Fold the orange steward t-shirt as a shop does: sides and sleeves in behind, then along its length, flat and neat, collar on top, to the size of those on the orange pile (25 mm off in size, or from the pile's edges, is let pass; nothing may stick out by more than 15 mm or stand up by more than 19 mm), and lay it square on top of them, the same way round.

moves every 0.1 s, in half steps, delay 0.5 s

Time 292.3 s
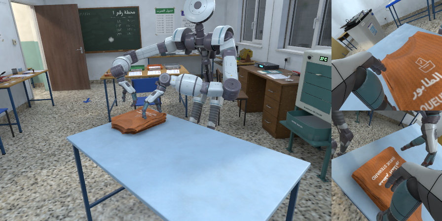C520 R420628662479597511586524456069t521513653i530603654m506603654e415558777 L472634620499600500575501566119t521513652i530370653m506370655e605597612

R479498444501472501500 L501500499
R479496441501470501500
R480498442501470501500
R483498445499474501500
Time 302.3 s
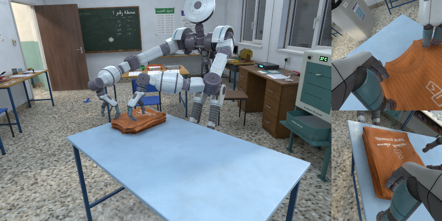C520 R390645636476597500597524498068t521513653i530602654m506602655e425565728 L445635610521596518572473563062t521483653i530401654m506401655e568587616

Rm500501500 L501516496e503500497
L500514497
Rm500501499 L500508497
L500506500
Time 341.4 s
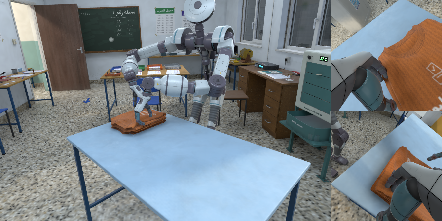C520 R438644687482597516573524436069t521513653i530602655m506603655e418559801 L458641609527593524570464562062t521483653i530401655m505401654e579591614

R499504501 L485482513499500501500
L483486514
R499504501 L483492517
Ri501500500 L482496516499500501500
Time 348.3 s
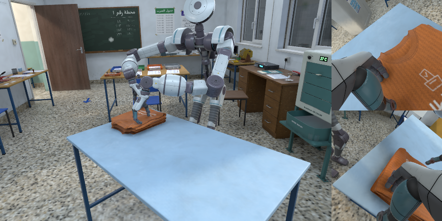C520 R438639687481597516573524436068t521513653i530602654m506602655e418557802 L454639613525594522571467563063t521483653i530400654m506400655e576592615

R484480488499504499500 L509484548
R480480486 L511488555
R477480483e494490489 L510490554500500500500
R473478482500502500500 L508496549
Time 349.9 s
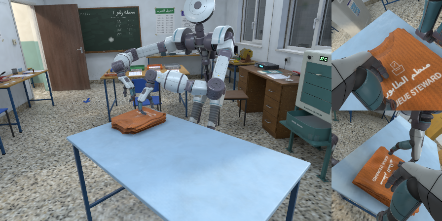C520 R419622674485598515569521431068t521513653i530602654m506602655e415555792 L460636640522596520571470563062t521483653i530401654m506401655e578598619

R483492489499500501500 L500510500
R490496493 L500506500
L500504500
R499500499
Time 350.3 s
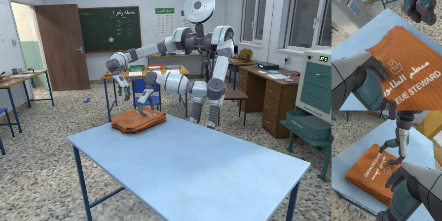C520 R411618668486598515568521429068t521513653i530602654m506602655e415555786 L460640641522595520571470563062t521483653i530401654m506401655e579599619

hold
L500500500
hold
hold
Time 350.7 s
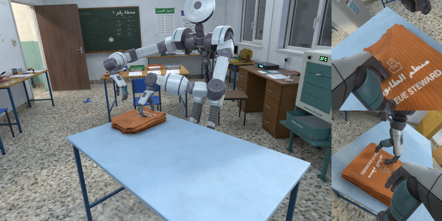C520 R408617666485598515567521429068t521513653i530602654m506602655e414555784 L460641641522595520571470563062t521483653i530401654m506401655e579599620

L500502500
L500504500
L500506500
L500506500
L500506500
hold
L500504500
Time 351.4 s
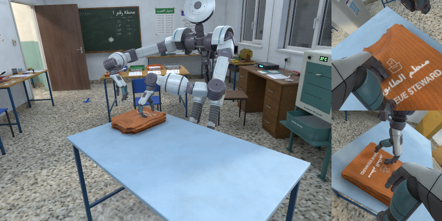C520 R408617666485598515567521429068t521513653i530602654m506602655e414555784 L460642641522595520571470563062t521483653i530401654m506401655e579600620

L500506500
Lm499500499
L500506500
L500506500
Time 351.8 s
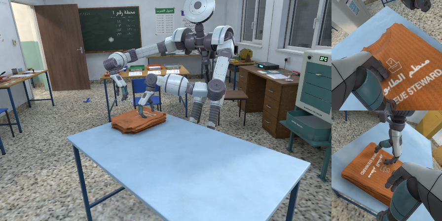C520 R408617666485598515567521429068t521513653i530602654m506602655e414555784 L460643641522595520571470563062t521483653i530401654m506401655e579600620

L500508500m500499500
L500506500
L501506501m500499501
L501508501
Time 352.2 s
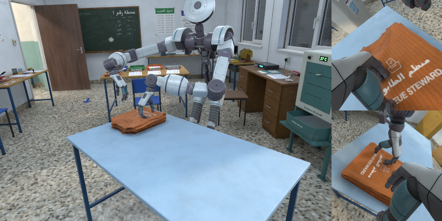C520 R408617666485598515567521429068t521513653i530602654m506602655e414555784 L460644641522596520571470563062t521483653i530401654m505401654e580600620

L501510501m500498501
L500510500i500499501
L500500500500500500500
hold
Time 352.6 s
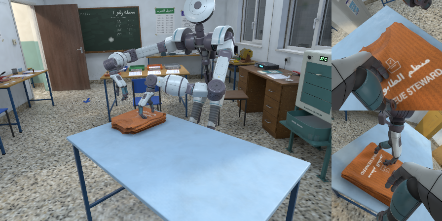C520 R408617666485598515567521429068t521513653i530602654m506602655e414555784 L460644641522596519572471563062t521483653i530401654m505401654e580601620

hold
hold
Lm501498501
Li500498500
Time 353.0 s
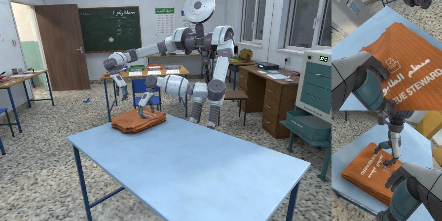C520 R408617666485598515567521429068t521513653i530602654m506602655e414555784 L460644641521596519572471564061t521483653i530402655m506402654e580601620

hold
L500502500501500499500i500498499m500498500
L500500500
L500496500
L500492500i501499500
L500484500
L500480500501500499500
L500476500i500501500m499500500
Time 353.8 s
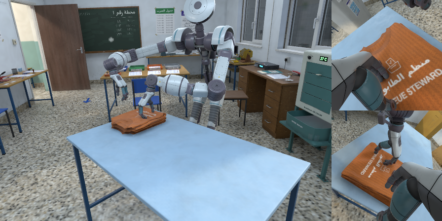C520 R408617666485598515567521429068t521513653i530602654m506602655e414555784 L460644641522596519571471564062t521483653i530401654m506401655e580601620

L501476501m500501500
L504478501
L509480503m500501500
L517482505497502500500
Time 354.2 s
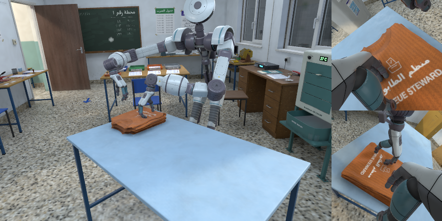C520 R408617666485598515567521429068t521513653i530602654m506602655e414555784 L460642641522596520571471564063t521483653i530400654m506399655e579600620

L527482509
L538484515497500503500
L546486519
L550488520497500503500
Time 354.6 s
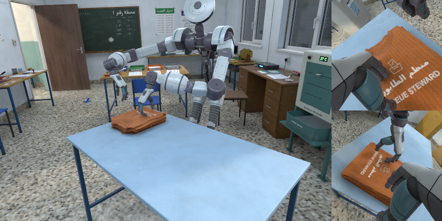C520 R408617666485598515567521429068t521513653i530602654m506602655e414555784 L460637641522595520571470564063t521483653i530401654m506400655e579599619

L550490520e541502489
L550496520499500501500e539502491
L547498520499500501500
L547504520
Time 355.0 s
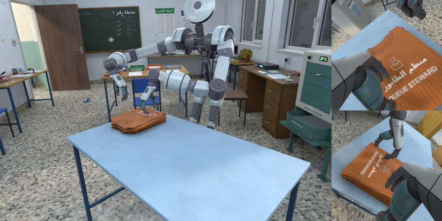C520 R408617666485598515567521429068t521513653i530602654m506602655e414555784 L466634643521596518572473564063t521483653i530401654m506400655e585600618

L546506519499500501500
L546510519
L543512519499500501500
L536514512
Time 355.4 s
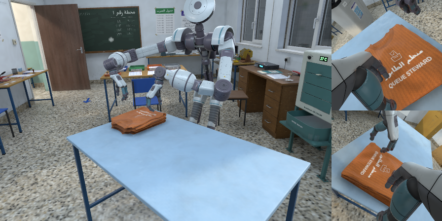C520 R408617666485598515567521429068t521513653i530602654m506602655e414555784 L478632647519597516573475564063t521483653i530401654m506400655e593601616

L527516509499500501500
L516518507
L510520504
L504520501
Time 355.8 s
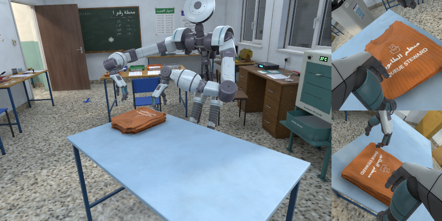C520 R408617666485598515567521429068t521513653i530602654m506602655e414555784 L485633651517597515573477565063t521483653i530401654m506400655e601603616

L504522501
L506520503e507500501
L506518503
L504514501
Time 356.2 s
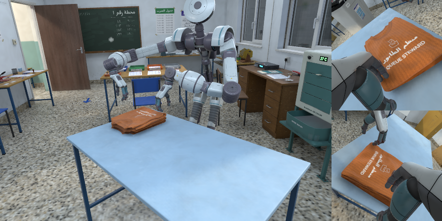C520 R408617666485598515567521429068t521513653i530602654m506602655e414555784 L490637652516598514573478565063t521483653i530401654m506400655e606605617

L504514501
L504508501
L503504500
L503504500
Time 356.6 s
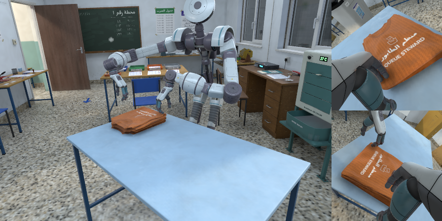C520 R408617666485598515567521429068t521513653i530602654m506602655e414555784 L491641653517598514573478565063t521483653i530401654m506400655e608605618

hold
hold
hold
hold
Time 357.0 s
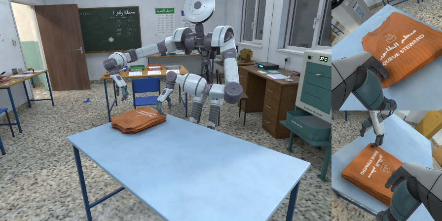C520 R408617666485598515567521429068t521513653i530602654m506602655e414555784 L492643653516598514573478565063t521483653i530401654m506400655e609606618

hold
L500502500
L500504500
L500506500
L500506500
L501506501
L501506501
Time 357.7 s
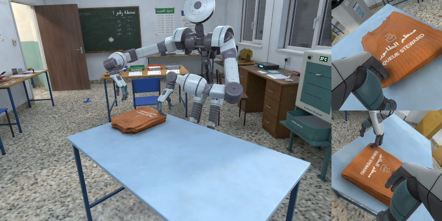C520 R408617666485598515567521429068t521513653i530602654m506602655e414555784 L492643653516598514573478565063t521483653i530401654m506400655e609606618

L500506500i499500501
L500506500
L500508500
L501508501
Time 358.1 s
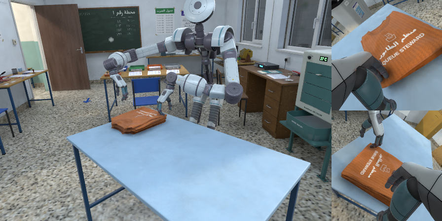C520 R408617666485598515567521429068t521513653i530602654m506602655e414555784 L492644653516598514573478565062t521483653i530401654m506400655e609606618

L501510501
L500500500500500500500
Li500499499
hold
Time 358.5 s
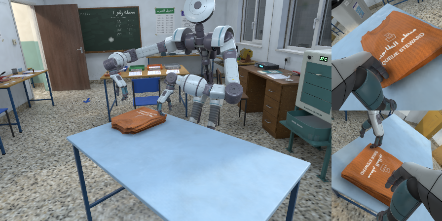C520 R408617666485598515567521429068t521513653i530602654m506602655e414555784 L492645653516598514573479565062t521483653i530401655m506401654e610607619

hold
L500502500501500499500
hold
hold
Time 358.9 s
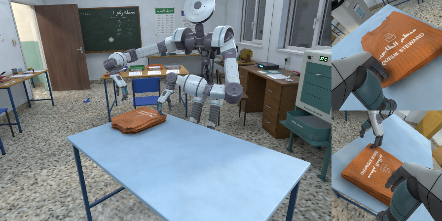C520 R408617666485598515567521429068t521513653i530602654m506602655e414555784 L492645653515598514573479565062t521483653i530401655m506401654e610607619

hold
hold
Li500499501
Lm501499500
hold
hold
Lm500499500
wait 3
Lt500502500i500497500m500497500
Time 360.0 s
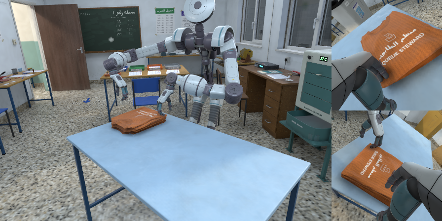C520 R408617666485598515567521429068t521513653i530602654m506602655e414555784 L492645653516598514573479565063t521483653i530401655m506400654e610607619

L500500500t500505500i500493499m499493500
L500496500500500497500t500509500i500488499m499488500
L500490500t500511500i500484499m499485500
L499486499t500511500i500482499m500483500
L499482499t500511500i500482499m500483499
L499478499t500511500i500483498m501483499
L500476500t500511500i500485497m500488499
L501474499499500501500t500510499i500495500m500496501
L503474497497500503500t500508498i500502501
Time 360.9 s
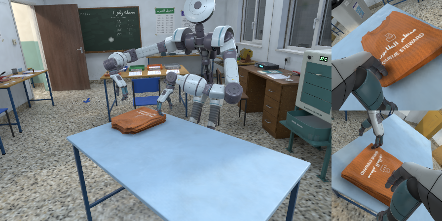C520 R408617666485598515567521429068t521513653i530602654m506602655e414555784 L492643653517598514573478565090t521495653i530384654m505384654e609606618

L506474494494500506500i500505502
L510474490494498506500m500501500
L517472483493498507500
L521472478493498507500
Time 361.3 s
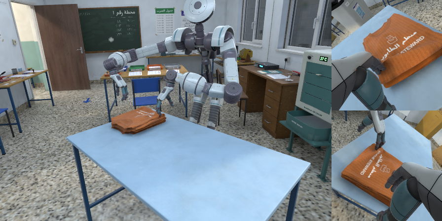C520 R408617666485598515567521429068t521513653i530602654m506602655e414555784 L492638653517598514573478565119t521510653i530365651m506368653e608605618

L526472473493498507500e539478482
L529472467494498506500
L533470463493498507500
L536470460493498507500
